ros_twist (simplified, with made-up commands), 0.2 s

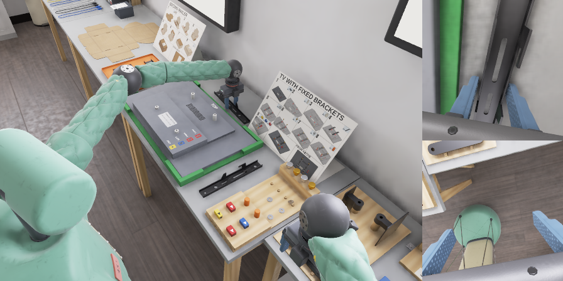R 519 -293 289, 0 0 -100, 0 -100 0, 110. L 956 588 6, 0 0 -100, 100 -6 0, 40. Camera 161 -462 1019, 39 61 -69, 84 -54 0

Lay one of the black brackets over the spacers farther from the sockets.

right_twist: {linear: {x: 0.000, y: 0.000, z: 0.000}, angular: {x: 0.00, y: 0.00, z: 0.00}}
right_gripper: {position: 0.110}
left_twist: {linear: {x: -0.001, y: 0.000, z: 0.002}, angular: {x: 0.00, y: 0.00, z: 0.00}}
left_gripper: {position: 0.022}
